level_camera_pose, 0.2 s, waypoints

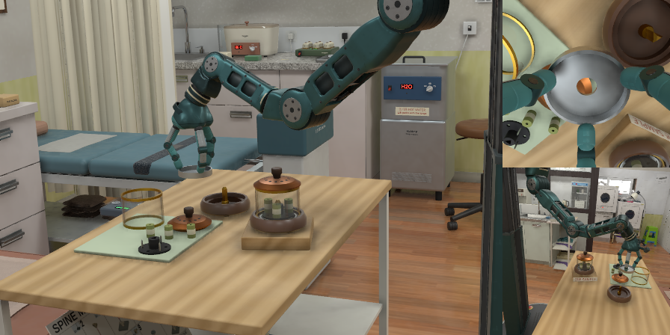R -155 442 1856, -1 100 0, 99 1 -12, 64, tips 0 -39 152, 37 21 153, -34 20 152. Base. Camera 1385, -1 24 97, 100 4 0
R461611714499600500599501488064t500500500i500500500m500500500 B500500500

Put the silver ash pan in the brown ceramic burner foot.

R477619728500600500599500489049t500509498i485492496m512493497
